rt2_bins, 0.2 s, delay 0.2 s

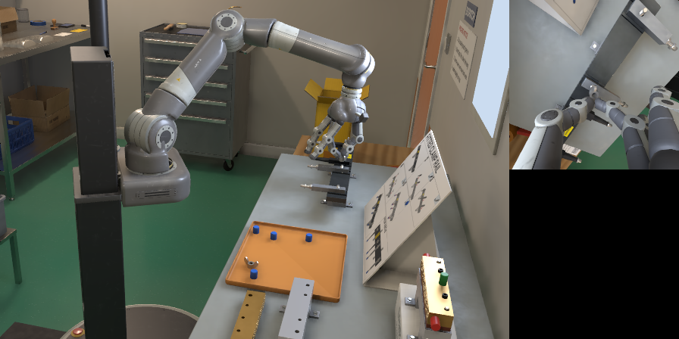R 631 -92 136, -7 0 -100, -100 1 7, 0, tips 0 -11 175, 30 105 172, 0 9 178, -30 95 176. Base. Camera -148 -1534 730, 30 87 -38, 95 -31 5

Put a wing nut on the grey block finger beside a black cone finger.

0 129 128 125 126 129 128 255 128 128 128 128 128 128 128 128 128 128 128 128 128 128 128
